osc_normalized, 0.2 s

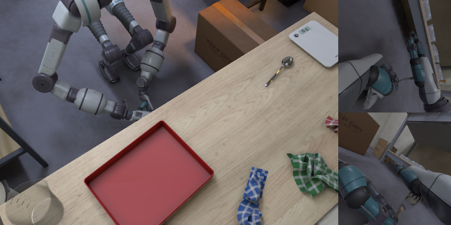R 610 -98 104, 32 33 -89, 63 63 45, 35, tips 73 128 92, 37 177 119, 7 190 126. L 532 -146 107, 43 -90 -3, -75 -38 54, 0, tips 22 -47 153, 29 -65 154, 6 -65 153. Base. Camera 1401 -523 1790, -41 29 -87, 58 82 0

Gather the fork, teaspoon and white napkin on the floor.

[0.001, -0.003, -0.013, 0.000, 0.000, 0.000, 0.41, 0.000, 0.000, 0.000, 0.000, 0.000, 0.000, 0.000, 0.000, 0.000, -0.003, -0.001, -0.006, 0.000, 0.000, 0.000, 1.00, 0.000, 0.000, 0.000, 0.000, 0.000, 0.000, 0.000, 0.000, 0.000, 0.000, 0.000, 0.000]
